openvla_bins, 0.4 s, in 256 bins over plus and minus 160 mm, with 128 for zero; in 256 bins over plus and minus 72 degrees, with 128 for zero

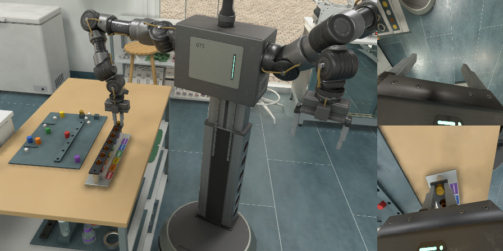R -343 -13 1718, -4 85 52, 99 9 -6, 21. L 345 32 948, -5 85 52, 89 28 -37, 110. Base. Camera 990, 4 -85 -52

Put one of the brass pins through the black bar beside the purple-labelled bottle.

129 128 128 128 128 128 71 128 128 128 128 128 128 255 128 128 128
